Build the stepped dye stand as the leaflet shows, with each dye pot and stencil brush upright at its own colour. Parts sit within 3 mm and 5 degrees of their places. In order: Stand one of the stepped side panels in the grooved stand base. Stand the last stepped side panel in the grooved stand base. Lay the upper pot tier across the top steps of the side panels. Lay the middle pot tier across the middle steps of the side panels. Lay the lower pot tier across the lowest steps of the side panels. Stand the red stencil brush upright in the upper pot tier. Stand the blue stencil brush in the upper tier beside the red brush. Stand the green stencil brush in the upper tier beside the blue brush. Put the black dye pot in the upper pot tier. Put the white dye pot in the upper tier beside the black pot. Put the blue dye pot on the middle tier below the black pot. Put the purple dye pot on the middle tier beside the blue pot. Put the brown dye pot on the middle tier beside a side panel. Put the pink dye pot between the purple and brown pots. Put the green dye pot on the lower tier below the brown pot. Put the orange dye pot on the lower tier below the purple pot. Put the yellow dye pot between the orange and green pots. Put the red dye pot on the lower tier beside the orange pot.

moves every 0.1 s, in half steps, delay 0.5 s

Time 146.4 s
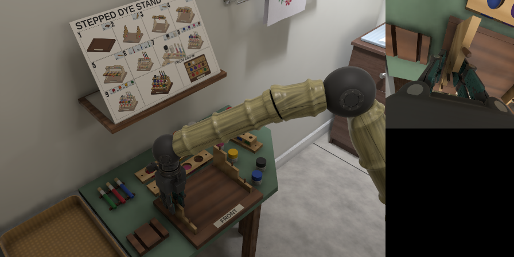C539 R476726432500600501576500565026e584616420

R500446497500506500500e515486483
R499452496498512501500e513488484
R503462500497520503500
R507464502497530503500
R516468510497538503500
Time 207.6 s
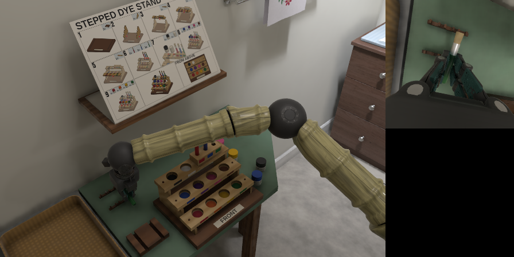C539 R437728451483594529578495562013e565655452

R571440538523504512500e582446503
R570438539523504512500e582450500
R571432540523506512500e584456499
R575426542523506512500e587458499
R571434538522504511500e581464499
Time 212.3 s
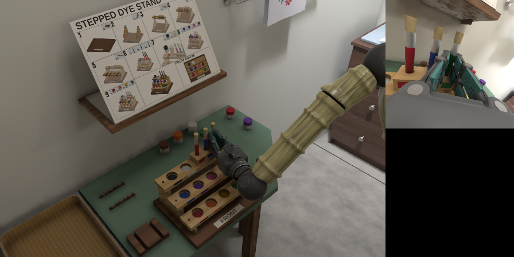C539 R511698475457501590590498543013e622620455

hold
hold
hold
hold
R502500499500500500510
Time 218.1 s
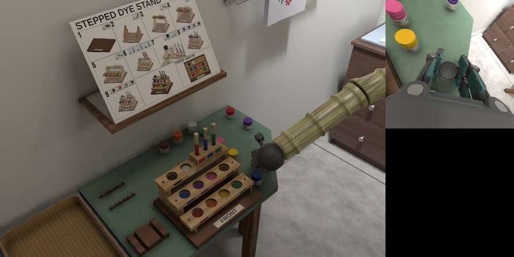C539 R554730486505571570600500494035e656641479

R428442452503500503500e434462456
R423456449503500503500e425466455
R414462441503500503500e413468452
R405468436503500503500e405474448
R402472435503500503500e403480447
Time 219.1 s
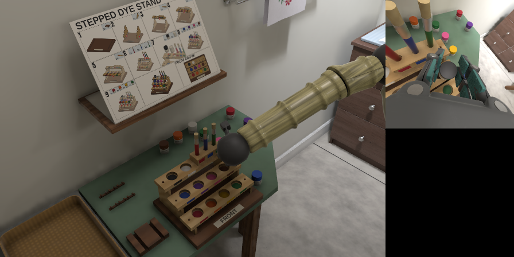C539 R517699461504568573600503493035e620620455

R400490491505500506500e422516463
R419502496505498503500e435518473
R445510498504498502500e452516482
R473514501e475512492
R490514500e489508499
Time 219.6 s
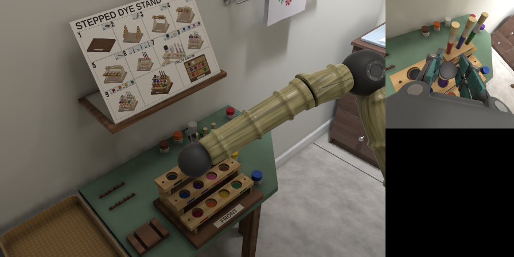C539 R491694450503566575600505492035e597621443

R498510501501500502500
hold
hold
hold
R500500500
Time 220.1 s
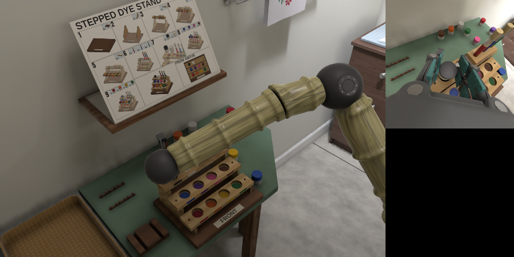C539 R475696449501564577599508492035e585625438

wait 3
R502504499503500500500
R504510499
R503510497503500500500
R503508497502500499500
R503506495497500497500
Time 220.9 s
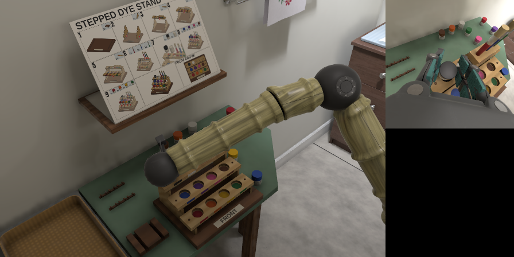C539 R475697449501564577599508492035e585625438

R502506496495500497500
R500506500492500493500
R497508505490500490500
R497508505490500490500
R497510503492500493500
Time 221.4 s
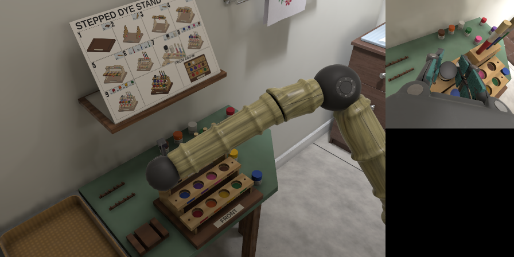C539 R475699448501563578599508493035e585625438

R497506503
R498504501
hold
hold
hold
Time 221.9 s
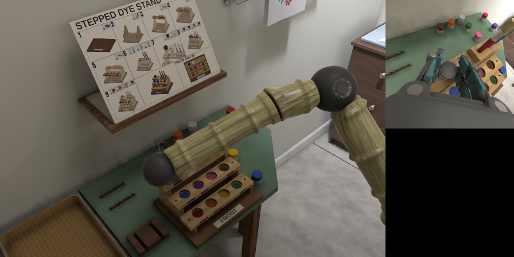C539 R475701449506569573600500492035e583627440

R500500500500500500510
R500500500500500500506
hold
hold
hold
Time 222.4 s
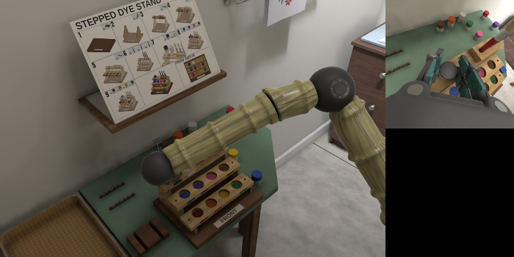C539 R475702449506569572600500492035e583628440

hold
R499492493e500502503
R498480481
R499470473
R499464467
R499468483500498500500
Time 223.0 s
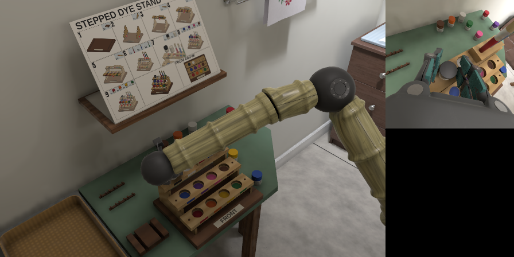C539 R475702449506569572600500492041e583628440

R499476508499496498500
R500486538499494498500e514504524
R503498564500492497500e521512542
R505516589499488496500e527518553
R507534602497486497500e529524559
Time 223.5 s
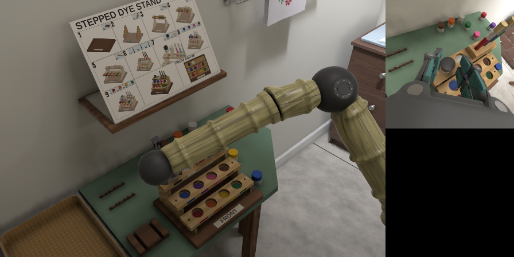C539 R474695444505569572600500493041e583625437

R508544606497486497503e530528563
R507544605497486497500e529532561
R506538597497486497500e528532557
R507532589497488497500e527528550
R511526586496488498500e530526547
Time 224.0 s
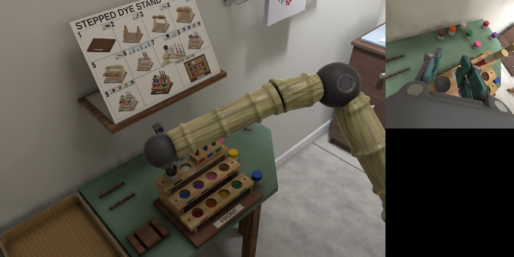C539 R475696463501570571600497502041e589629448

R512520582497488500500e538526547
R521520586497486503503e546528550
R526524597497482503500e562530558
R534526603497480503500e570534562
R536528599498480504500e573538559
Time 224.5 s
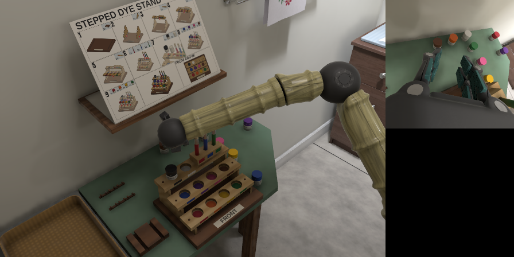C539 R477707489495573569599494514044e597637463

R534530593501480507500e571540553
R533534586502480506500e566540547
R530532573504484505500e556534537
R525526560504486505500e545530531
R517516543504490505500e532522521
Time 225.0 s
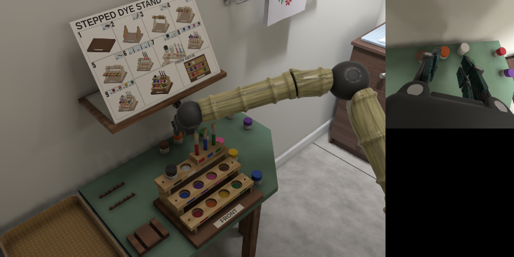C539 R485713515483574565595496530047e613646478

R509510524e519512511
R503504510503498500500e509506505
R503500503
hold
hold
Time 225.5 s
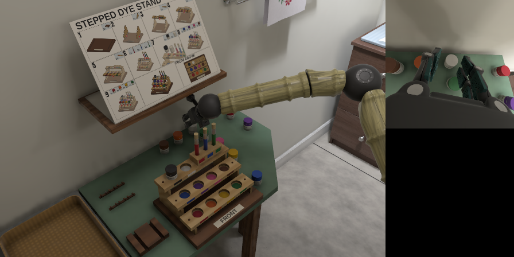C539 R492721534470572563590500543047e627655488

hold
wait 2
R499498498
hold
R500498497
R500498497
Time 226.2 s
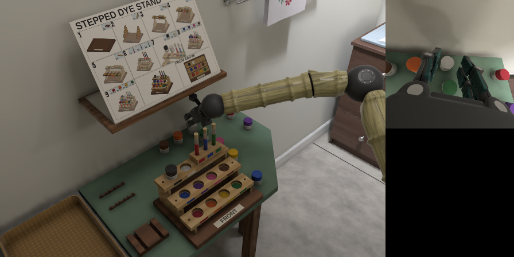C539 R493722536469571563590499544047e628656488

hold
R498502501
R495514509
R489528519
R484540525
R486542527e483526511
R491532520e490522510
R496518511e497512505
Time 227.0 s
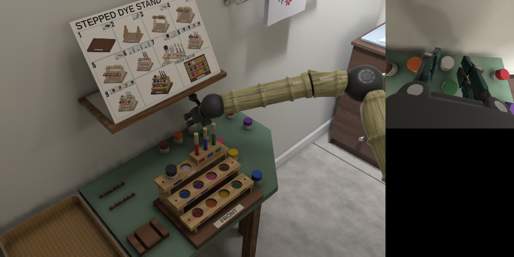C539 R493722536469571563590499544047e627656488

R497504500501498502500e500502500
R499498498
R500498500
R500500500500500500483
hold
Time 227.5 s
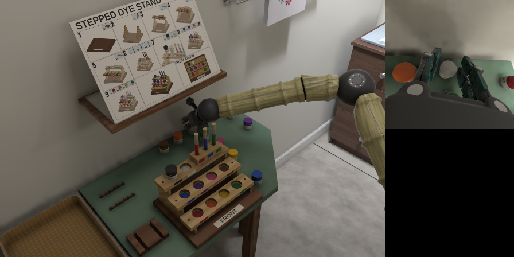C539 R490732543470571563590499544047e623661490

hold
hold
hold
hold
R500480497
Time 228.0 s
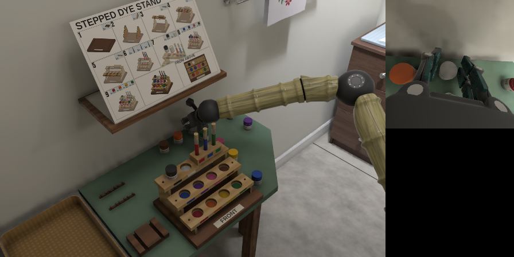C539 R489732543469571563589500545040e623661490

R501464494
R498450478500506503500
R495448458500514503500e491472482
R490450433497522503500e476464473
R488452415497526503500e463456463
R487454410497530503500e455456457
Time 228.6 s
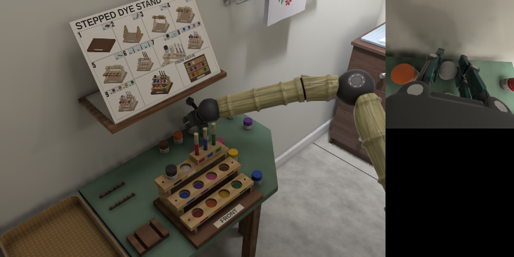C539 R489729542468571563589500545035e624659489

R487460413497530503500e449460456
R483466411498532501500e439460449
R479468404500536500500e428462442
R478474399503536500500e426466439
R481478400504536502500e426468436
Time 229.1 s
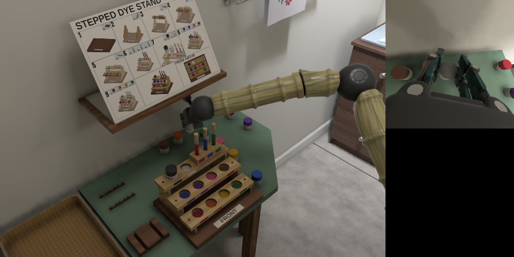C539 R487716524479571567597504526035e617649481

R486480409507532502500e436474439
R488478415505528503500e445478444
R491476422504526502500e453480448
R494470425503526503500e458482451
R493466418503528503500e457484447
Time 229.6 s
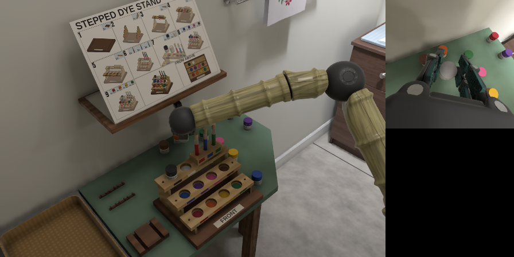C539 R482708499500570572600506494035e600639466

R494462413501530502500e455480438
R496464416500530503500e460468422
R504470425500526503500e472456407
R519476444500522503500e488456418
R527484463498520501500e501462438
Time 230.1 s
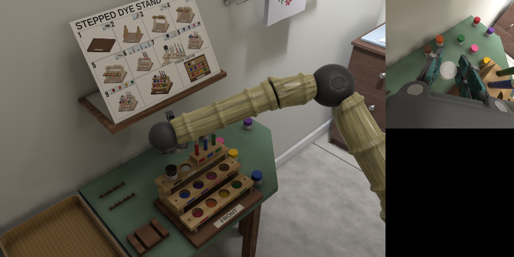C539 R480700477516567572595510469035e587633452

R528498480498514501500e504472453
R524510488500510500500e506484475
R515514493
R507514499
R503510500499502498500
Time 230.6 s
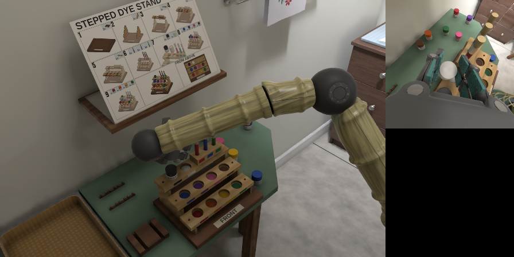C539 R483693460531568567585512448035e582623431

R502504499
hold
hold
hold
hold
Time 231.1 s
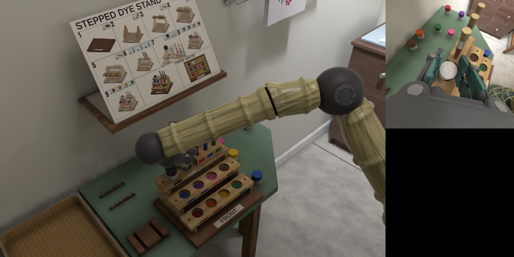C539 R487696458535568565582511444035e582621428

hold
R500500500
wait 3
R500506500501500502500
R502512499503500500500
R502512499
R502510496
R502506496497500500500
R502504496495500497500
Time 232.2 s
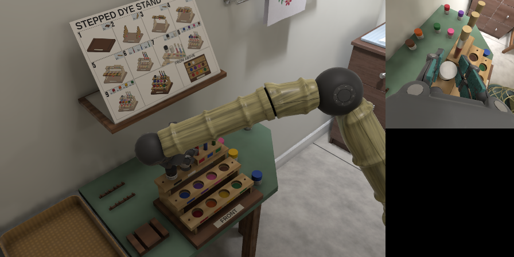C539 R487697458535568565582512444035e582622428

R500506500491500492500
R497508505490500490500
R497508505491500492500
R497508503492500493500
R498506501
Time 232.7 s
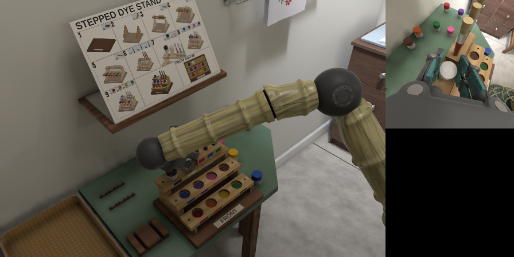C539 R487700457536568564582510444035e581622428

R498504501
hold
hold
hold
hold
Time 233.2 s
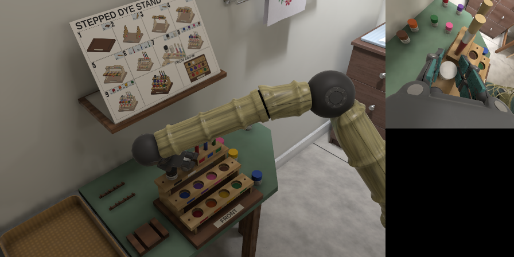C539 R487702459541570559582500443035e579625431

R500500500500500500510
R500500500500500500506
hold
hold
R498492494
R490482485e492488468
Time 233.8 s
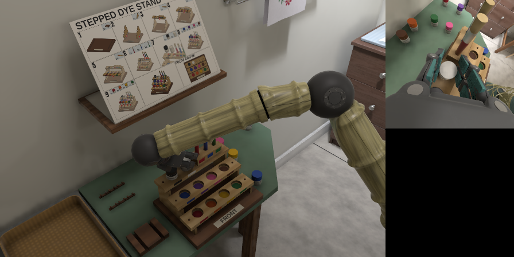C539 R487702459541570559582500443036e578625431

R486472476e490482452
R483464470
R492466473497500503500
R509472480492500506500
R534480485488500510500
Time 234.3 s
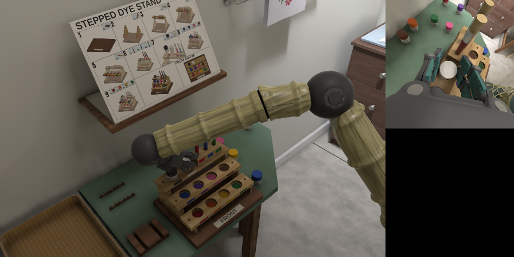C539 R486700457541570559582500443041e578624428

R561490490481500515500
R573502495475500517500
R572510501474500519500e605484572
R573520511474500519503e606498584
R581532524471500518500
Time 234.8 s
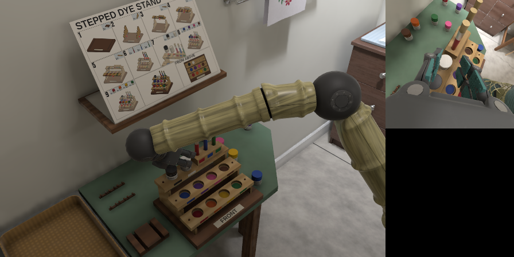C539 R487692451537574555582501443041e582619424

R588536532468500521504
R587538538468500521500
R585538539468500521500e633550601
R584538538468500521500e633564598
R581538537469500519500e632574591
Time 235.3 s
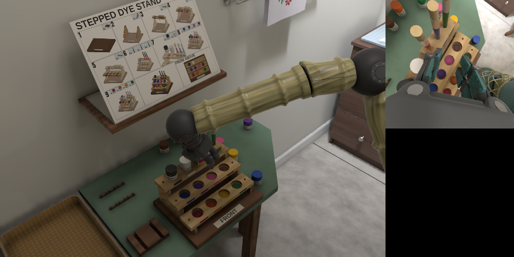C539 R507697453523591536583502444044e611616444

R579538534471500518500
R575540532471498518503e620578563
R564544528473498517500e604576550
R549544520477498513500e582582547
R536546512482498509500e563594552
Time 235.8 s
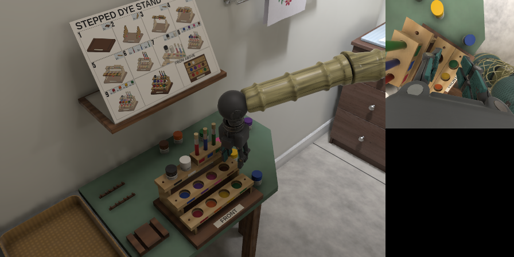C539 R531707463503600508582502443046e648630470

R526540507485500507500e544592549
R517528505489500506500e530570535
R508514501e515546522
R502504499498500501500e504530515
R500502500e500522510
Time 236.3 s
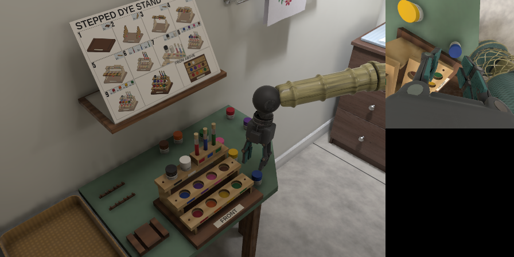C539 R546718469489598486583501444049e670648483

hold
hold
hold
hold
R498516494
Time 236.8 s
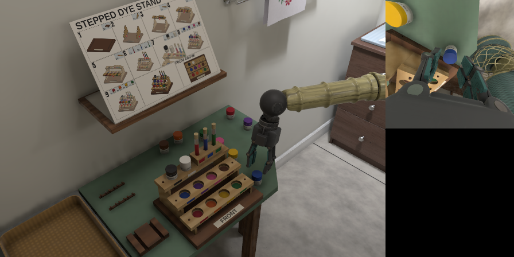C539 R549723471485597479583501444049e678666492

R494530489499500498500
R493540488
R494540489
R497530493
R496516495
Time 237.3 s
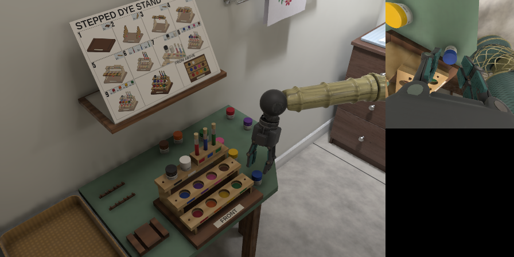C539 R549725470485597479583501444049e678666492

hold
hold
R502498499500500500482
hold
hold
